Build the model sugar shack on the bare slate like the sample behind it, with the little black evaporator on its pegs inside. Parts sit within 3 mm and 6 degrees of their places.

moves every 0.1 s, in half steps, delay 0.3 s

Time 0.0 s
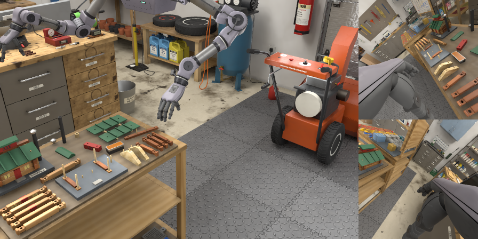C530 R279662701500600500431500427096t515488623i526605624m505606625r484606622l460602603e357641763 L487696605500600500568500573096t515512623i526395624m505394625r484394622l460398603e565611663

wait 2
Rr501490501l500498501
Rr504458494l505476507
Rr505436467l511447495
Rr504447447l512439468
Rr501475456l508459453
Rr500495477l502487464
Rr500499493l499501484
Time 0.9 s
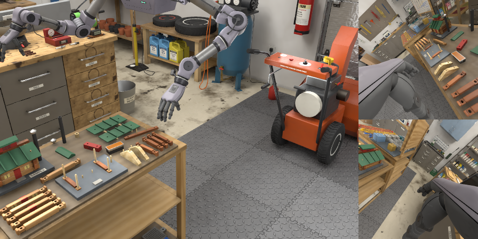C530 R279662701500600500431500427096t515488623i526605624m505606625r488565615l466577610e357641763 L487696605500600500568500573096t515512623i526395624m505394625r484394622l460398603e565611663

Rr500500494l500501494
R496504504t500503501i500497501m500496500r500501496l500500496
R492512512500498500500t500507501i499493501m500493500
R483528525502496502500t500510501i499490501m500490500
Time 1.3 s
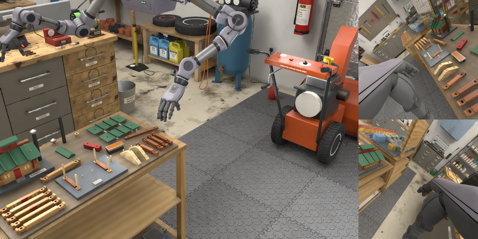C530 R279662701500600500431500427096t515488623i526605624m505606625r489539570l473537564e357641763 L487696605500600500568500573096t515512623i526395624m505394625r484394622l460398603e565611663

R473544539502494504500t500511501i499489500m500489500
R468552551502492504500t500511500i499490500m500489500
R466550561504492504500t500511500i499490500m500489500
R470542555502492504500t500511500i499490500m500489500
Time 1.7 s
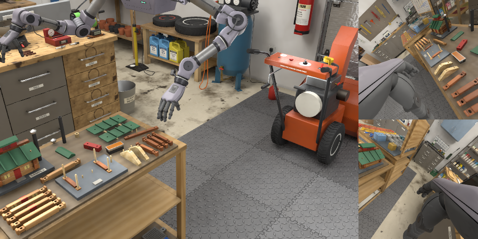C530 R277664704499600501433500426090t515494624i525598626m505600625r489540566l473537560e356641766 L487696605500600500568500573096t515512623i526395624m505394625r484394622l460398603e565611663

R479534539500494504500t500511500i499490500m500489500
R489522522t500511500i499490500m500488500
Rt500510500i499489500m500488500
Rt500509500i499489500m500488500
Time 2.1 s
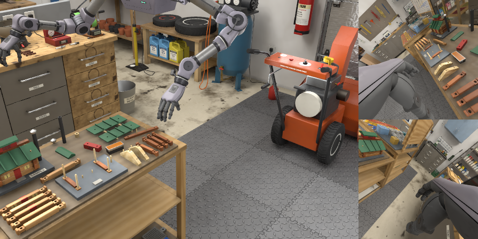C530 R270675715497600503437500422063t515507624i524585626m505586625r489540566l473537560e355639774 L487696605500600500568500573096t515512623i526395624m505394625r484394622l460398603e565611663

R500500500t500509500i499492500m500490500
Rt500509500i499494500m500495500
Rt500502499i500497499m500498499 B500500501
Rt501512497i499490498m500493498r500501498l500501498 B501501506
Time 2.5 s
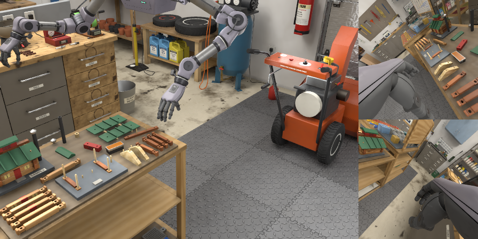C530 R269677718496600502438499422037t515520625i523572626m505571625r489540566l473537560e355639777 L487696605500600500568500573096t515512623i526395624m505394625r484394622l460398603e565611663

Rt500501500i500498500m500499500r500501500l500501500 B502501514
Rt500504500i500499500m500499500 B504502523
Rt501511497i500495498m500495498r500500498l500500499 B505503531
Rt500499500i500502500m500501500r500499500l500499500 B507504539
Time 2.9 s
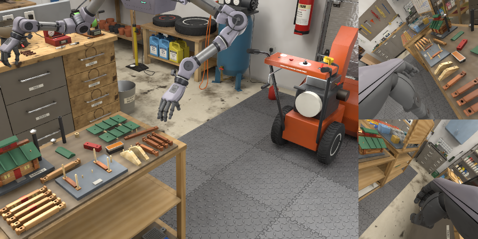C530 R269678717496600502438499421023t515527624i522565625m505565625r489540566l473537559e354639776 L488696605500600500568500573096t515512623i526395624m505394625r484394622l460398603e565611664

Ri500502501m500502501 B508505547
Rt499492502l500500501 B509506554
Rr500500501 B509507559
B510507565
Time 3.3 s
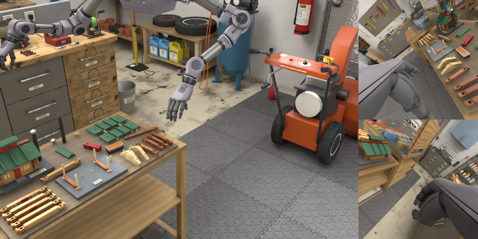C530 R270677701495600502444499417010t516535622i522561624m505561624r489541565l473538559e351639764 L496696606500600500563500578096t515512623i526395624m505394625r484394622l460398603e571611671

R500500500 B511508571
B512508575
B513508580
B514509583
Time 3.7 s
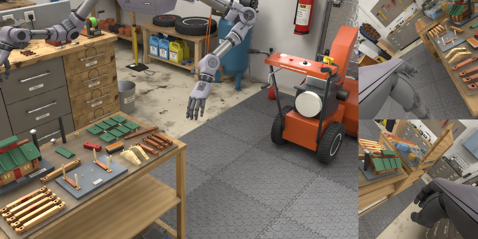C530 R280678661495600501461499408021t515529624i522565626m505565625r489540566l473538559e347639740 L520696610500600500546500589096t515512623i526395624m505394625r484394622l460398603e580611687

B514509584
B513509584
B513509585
B513510583
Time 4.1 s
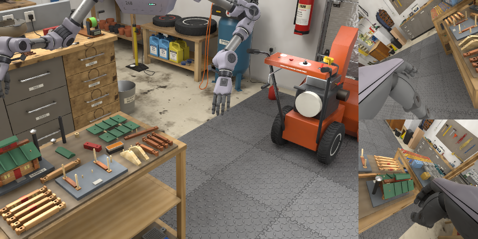C530 R301677615495600500483499401021t515529624i522565626m505565625r489540566l473538559e348639708 L546696621500600500525500597096t515512623i526395624m505394625r484394622l460398603e587611710

B512510583
B511510580
B511510576
B511509571
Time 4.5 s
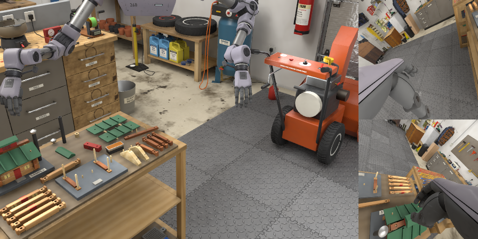C530 R335677574495600499508499400021t515529624i522565626m505565625r489540566l473538559e358639675 L571696640500600500500500600096t515512623i526395624m505394625r484394622l460398603e589611735

B510508567
B509507560
B509506554
B508505548
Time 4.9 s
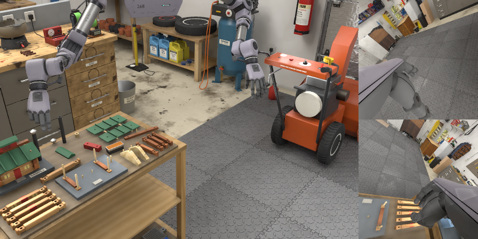C530 R370678547495600498528499404021t515529624i522565626m505565625r489540566l473538559e374639648 L588696660500600500480500598096t515512623i526395624m505394625r484394622l460398603e585611759

B506504539
B505503531
B504502523
B503501515
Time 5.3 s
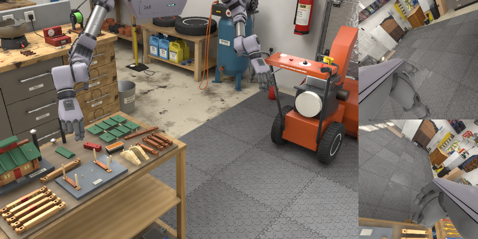C530 R408677529496600497546499411021t515529624i522565626m505565625r489540566l473538559e389639631 L600695680500600500462500592096t515512623i526395624m505394625r484394622l460398603e579611776

hold
hold
hold
hold
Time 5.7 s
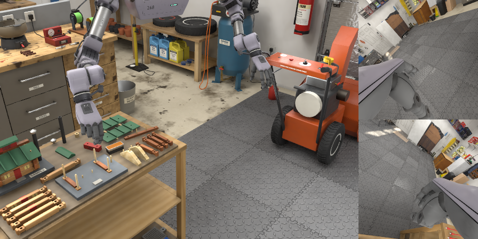C530 R423677523496600497552499415021t515529624i522565626m505565625r489540566l473538559e397639624 L604695689500600500455500589096t515512623i526395624m505394625r484394622l460398603e576611782

hold
hold
L500502500
L500506500e500506500
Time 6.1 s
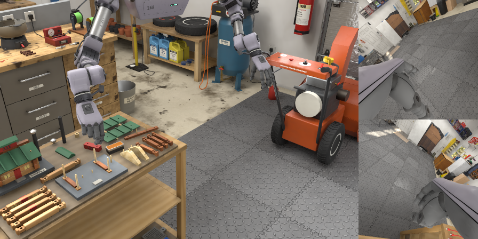C530 R423677524496600497552499415021t515529624i522565626m505565625r489540566l473538559e397639624 L603696689500600500455500589096t515512623i526395624m505394625r484394622l460398603e576611782

L500508500e502508500
R500498500e496510498 L500510500e502510500
Re496510498 L500514500e500512500
Re496512496 L500518500e500516500
Re496514496 L500520500e500518500
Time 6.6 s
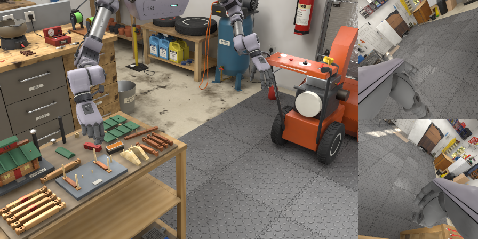C530 R423678523496600497552499415021t515529624i522565626m505565625r489540566l473538559e397639624 L603696689500600500455500589096t515512623i526395624m505394625r484394622l460398603e576612782

Re494516496 L500520500e500520500
Re494518496 L500524500e502524500
Re494520494 L500526500e502526500
Re494522494 L500530500e500530500
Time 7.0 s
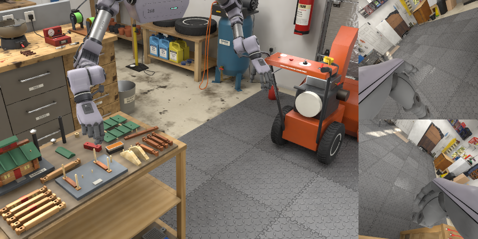C530 R423677523496600497552499415021t515529624i522565626m505565625r489540566l473538559e396642623 L603700689500600500455500589096t515512623i526395624m505394625r484394622l460398603e576615782

Re492522492 L500530500e500530500
Re492524492 L500534500e500534500
Re494526490 L500536500e502536500
R500498500e494526490 L500538500e502538500
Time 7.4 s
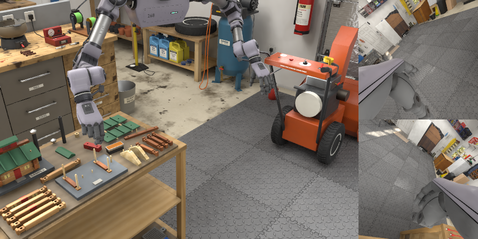C530 R423677523496600497552499415021t515529624i522565626m505565625r489540566l473538559e394646622 L603706689500600500455500589096t515512623i526395624m505394625r484394622l460398603e576621782

Re494526490 L500538500e502538500
Re494528488 L500540500e500542500
Re494528488 L500542500e498544500
Re496528488 L500544498e496548500
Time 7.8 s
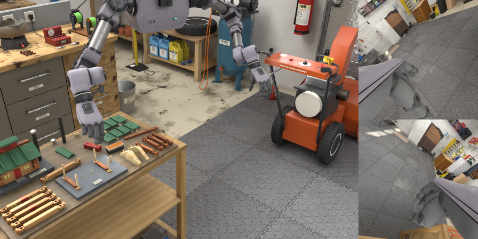C530 R423677523496600497552499415021t515529624i522565626m505565625r489540566l473538559e393652621 L603713690500600500455500589096t515512623i526395624m505394625r484394622l460398603e576628782

Re496528486 L500544498e496548500
Re498528486 L500546500e494550500
Re498526486 L500546500e492550500
Re498526486 L500548500e490554500
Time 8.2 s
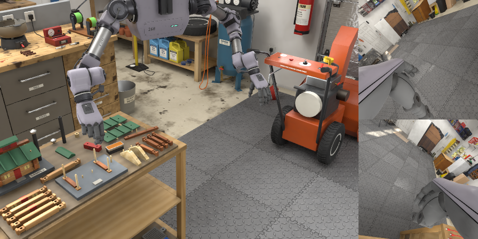C530 R423677523496600497552499415021t515529624i522565626m505565625r489540566l473538559e391657618 L603722689500600500455500589096t515512623i526395624m505394625r484394622l460398603e575638782

Re500526486 L500546500e494550500
Re502526486 L500542500e498544500
Re502526486 L500542500e498544500
Re502524486 L500540500e500540500
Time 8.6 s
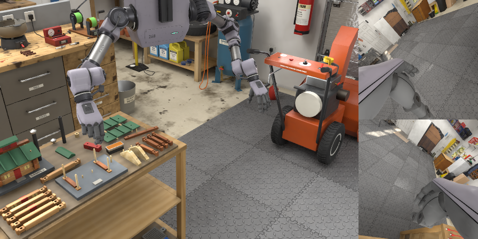C530 R423677524496600497552499415021t515529624i522565626m505565625r489540566l473538559e391663616 L603732689500600500455500589096t515512623i526395624m505394625r484394622l460398603e573649782

Re503526484 L500540500e502540500
Re505526484 L500540500e502540500
Re505526484 L500542500e500542500
Re507526484 L498542500e500542500
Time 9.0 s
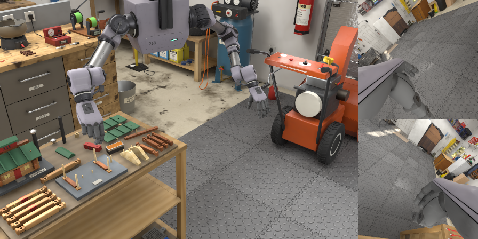C530 R423677524496600497552499415021t515529624i522565626m505565625r489540566l473538559e391669613 L604741689500600500455500589096t515512623i526395624m505394625r484394622l460398603e573658782

Re507526484 L498544500e498544500
Re509526482 L500542500e500542500
Re511524482 L502542500e500542500
Re511524484 L500540500e502538500
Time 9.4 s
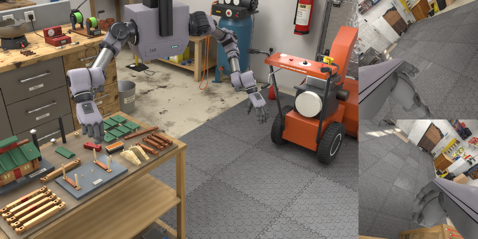C530 R423677523496600497552499415021t515529624i522565626m505565625r489540566l473538559e392674609 L604749689500600500455500589096t515512623i526395624m505394625r484394622l460398603e573667782

Re513524484 L500540500e504538500
Re513524482 L500538500e506536500
Re515522482 L500538500e506534500
Re515522482 L500536500e510532500
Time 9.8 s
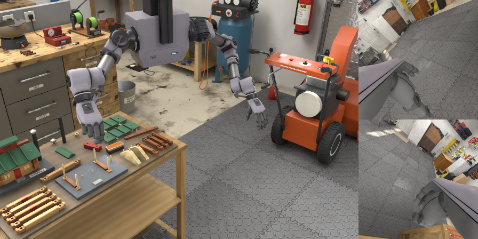C530 R423677523496600497552499415021t515529624i522565626m505565625r489540566l473538559e394680606 L603759689500600500455500589096t515512623i526395624m505394625r484394622l460398603e573676783

R500502500e517522481 L500534500e514526500
Re515518484 L500532500e510526500
Re514516486 L500532500e502530500
Re512512488 L500528500e500528500
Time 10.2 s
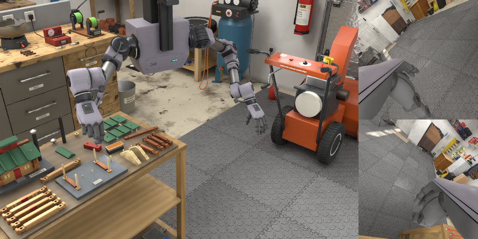C530 R423677523496600497552499415021t515529624i522565626m505565625r489540566l473538559e397684602 L603768689500600500455500589096t515512623i526395624m505394625r484394622l460398603e575683783

Re512510490 L500526500e498526500
Re510510492 L500522500e500522500
Re510508492 L500520500e500520500
L500518500e500518500
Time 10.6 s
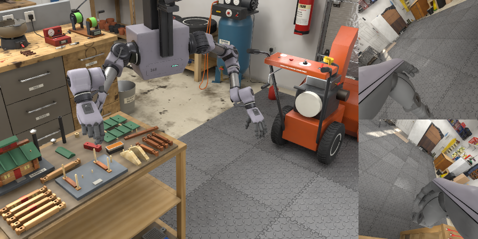C530 R423677523496600497552499415021t515529624i522565626m505565625r489540566l473538559e400688599 L603774689500600500455500589096t515512623i526395624m505394625r484394622l460398603e576689782

L500514500e500514500
L500512500e498512500
R500502500 L500510500e498510500
L500508500e498508500
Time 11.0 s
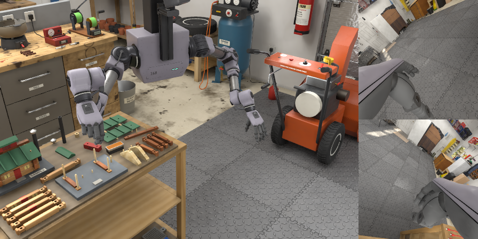C530 R423677523496600497552499415021t515529624i522565626m505565625r489540566l473538559e402690597 L603778689500600500455500589096t515512623i526395624m505394625r484394622l460398603e576693782

Le500502500
hold
hold
R484516497500498502500
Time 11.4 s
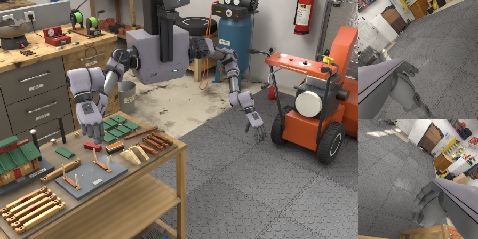C530 R423677523496600497552499415021t515529624i522565626m505565625r489540566l473538559e403690596 L603780689500600500455500589096t515512623i526395624m505394625r484394622l460398603e576696782

R466534493498494502500
R448554490498492504500
R434568486496492504500
R429576484496490504500
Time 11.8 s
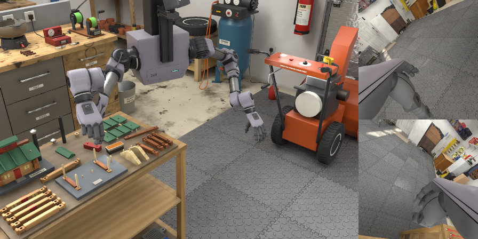C530 R423678523496600497553499415021t515529624i522565626m505565625r489540566l473538559e401691597 L603780689500600500455500589096t515512623i526395624m505394625r484394622l460398603e576696782

R429580484496490506500
R431582484496490506500
R434580486496490504500
R430584486496490504500
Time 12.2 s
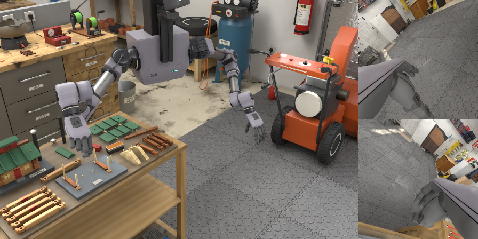C530 R411690521493600495557499418021t515529624i522565626m505565625r489540566l473538559e386693604 L603781689500600500455500589096t515512623i526395624m505394625r484394622l460398603e576696782

R428584486494490504500
R430578486494490504500
R428578486496490504500
R428578486496492504500 L502500500
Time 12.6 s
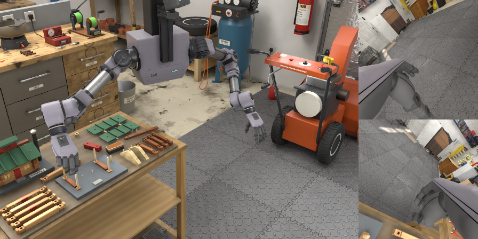C530 R394709517490599492564500423021t515529624i522565626m505565625r489540566l473538559e375694612 L603781689500600500455500589096t515512623i526395624m505394625r484394622l460398603e576696782

R429574484496494504500
R436568486496494504500
R444558488496494504500
R460548491
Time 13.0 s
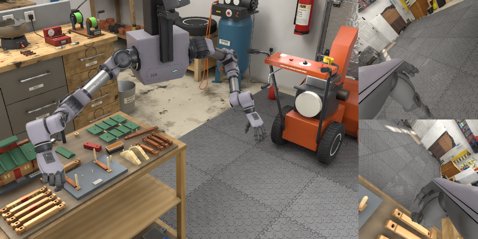C530 R378726514488598488570500428021t515529624i522565626m505565625r489540566l473538559e372694615 L603781689500600500455500589096t515512623i526395624m505394625r484394622l460398603e576696782

R474536495
R488520496500500502500
R496510498
hold
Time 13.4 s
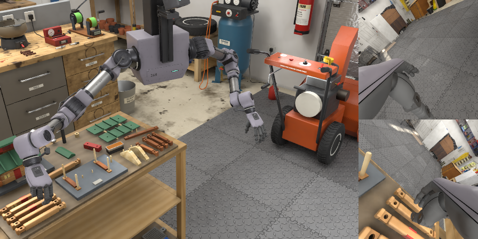C530 R366739512487598485572499431021t515529624i522565626m505565625r489540566l473538559e377693611 L603781689500600500455500589096t515512623i526395624m505394625r484394622l460398603e576696782

hold
hold
R502514502500498500500
R504526502
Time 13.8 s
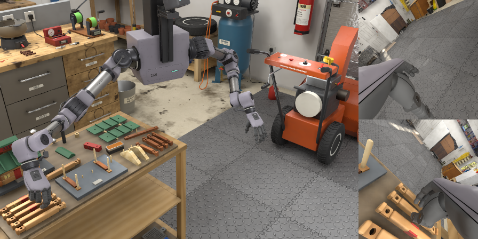C530 R365742511486598485572500431021t515529624i522565626m505565625r489540566l473538559e379693609 L604781689500600500455500589096t515512623i526395624m505394625r484394622l460398603e576696782

R504528502
R502520500
R500510500
R500506500i500501500
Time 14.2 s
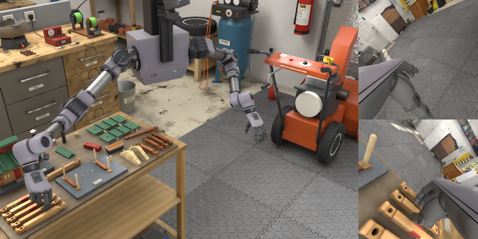C530 R365745511486598485573500432021t515529624i522565626m505565625r489540566l473538559e379694609 L603781689500600500455500589096t515512623i526395624m505394625r484394622l460398603e576696782

hold
Rt500501500i500498500m500501501
Rt500505500i500495500m500497501
hold
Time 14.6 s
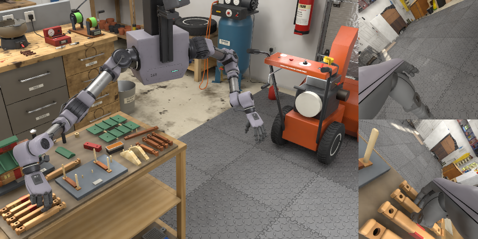C530 R365747511486598484573500432020t515529624i522564625m505563624r489540566l473538559e380694609 L603781689500600500455500589096t515512623i526395624m505394625r484394622l460398603e576696782

Ri500495500m500497501
Rt501513496i500494498m500496498r500500499l500500499
Rt503527489i499487495m500490494r500500497l500500497
R502502502t505537482i499483492m500485491
R502486502t505536482i499481492m500484491r500500497
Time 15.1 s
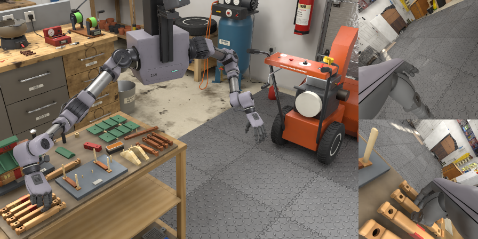C530 R365747511486598484573500432015t515530625i522560626m505560626r489540566l473538559e380694609 L603781689500600500455500589096t515512623i526395624m505394625r484394622l460398603e576696782

R502466500t505537482i498479491m500482491r500500497l500500498
R500446500t504530487i499482493m500485493l500500498
R498436498t503526489i499485494m500487494r500500497l500500498
R498432500t504526489r500500497l500500498
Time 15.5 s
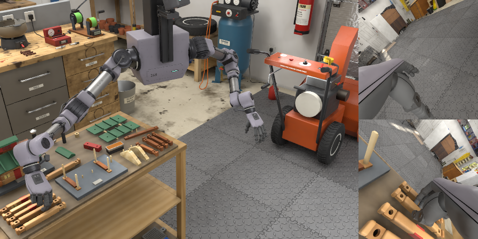C530 R365745511486598485573500432012t515534624i522560625m505560624r489540563l473538557e380694609 L604781689500600500455500589096t515512623i526395624m505394625r484394622l460398603e576696782

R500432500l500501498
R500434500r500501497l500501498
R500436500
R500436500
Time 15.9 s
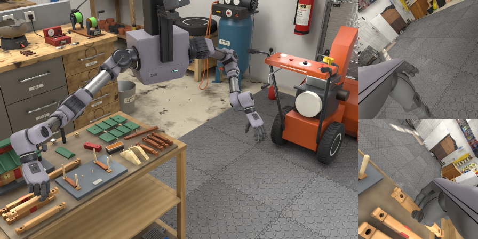C530 R365734511486598485573500432012t515533624i522560625m505560625r489540560l473538554e376691610 L603781689500600500455500589096t515512623i526395624m505394625r484394622l460398603e576696782

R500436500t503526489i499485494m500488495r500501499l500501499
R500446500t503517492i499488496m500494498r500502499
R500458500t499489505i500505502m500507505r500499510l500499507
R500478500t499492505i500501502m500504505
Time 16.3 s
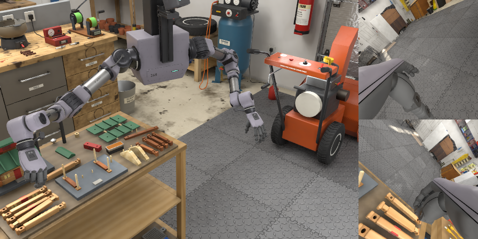C530 R365718511486598485573500432000t516546620i521554623m505551620r488541557l473539552e375687609 L603781689500600500455500589096t515512623i526395624m505394625r484394622l460398603e576696782

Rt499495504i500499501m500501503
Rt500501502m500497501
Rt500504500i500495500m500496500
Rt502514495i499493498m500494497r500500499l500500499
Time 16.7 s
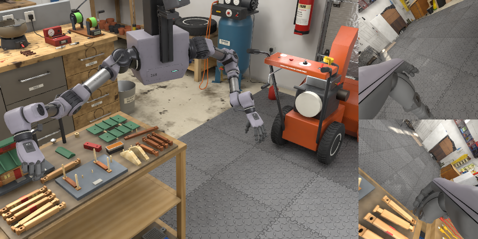C530 R365710511486598485573500432000t515541623i521556625m505554624r489540564l473538557e375684607 L603781689500600500455500589096t515512623i526395624m505394625r484394622l460398603e576696782

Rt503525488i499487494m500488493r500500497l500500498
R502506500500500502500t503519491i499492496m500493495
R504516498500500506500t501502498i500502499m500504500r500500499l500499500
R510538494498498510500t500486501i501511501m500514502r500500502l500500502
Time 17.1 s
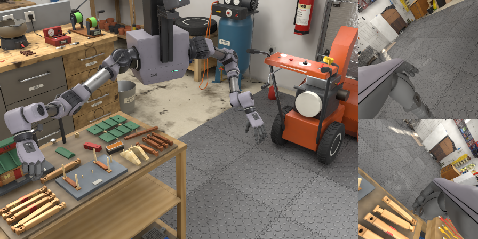C530 R365710511486598485573500432000t515543624i521552625m505550625r489540566l473538559e375684607 L603781689500600500455500589096t515512623i526395624m505394625r484394622l460398603e576696782

R516562488498498512500t500483502i501513501m500515502l500500502
R521578483498500514500i501510501
R527586479499500516500
R525580479498498514500t500498500i500500499
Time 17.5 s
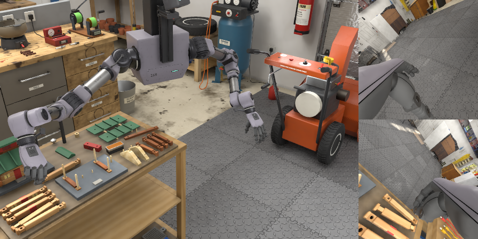C530 R366714511482597484573503432000t515543623i521556625m505554624r489540564l473537558e376686608 L603781689500600500455500589096t515512623i526395624m505394625r484394622l460398603e576696782

R519568483498498512500
R512554488498500508500
R506542494
R502528498498500502500
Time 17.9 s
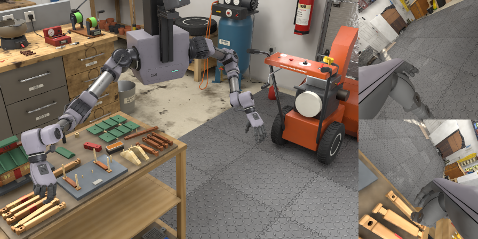C530 R371733506472594483573510433021t515529625i522565625m505565626r489540566l473538559e384694606 L604781689500600500455500589096t515512623i526395624m505394625r484394622l460398603e576696782

R500514500
hold
hold
R500508500500502500500
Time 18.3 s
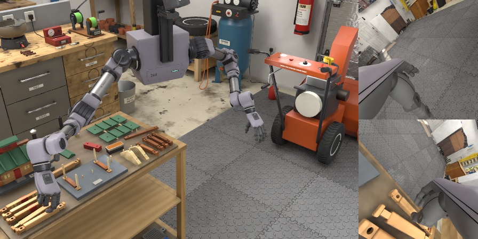C530 R372741505469593483573512433021t515529624i522565625m505565626r489540566l473538559e388697605 L604781689500600500455500589096t515512623i526395624m505394625r484394622l460398603e576696782

R500520500
R502526500
R502522500
R500520500
R500520500
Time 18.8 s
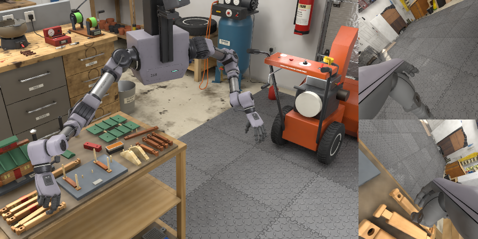C530 R372743505468593483572512432021t515529624i522565625m505565626r489540566l473538559e388698606 L603781689500600500455500589096t515512623i526395624m505394625r484394622l460398603e576696782

hold
hold
hold
Rt500504500i500498500m500496499
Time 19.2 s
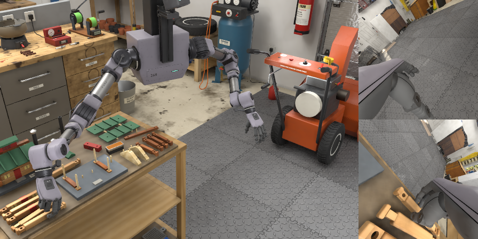C530 R372748505468593483572512432021t515529624i522565625m505565626r489540566l473538559e390698605 L603781689500600500455500589096t515512623i526395624m505394625r484394622l460398603e576696782

Rt500505500i500496500m500494499
Rt500505500m500494500
Rt500500499i500496500m500501500
Rt501509497i500498499m500497498
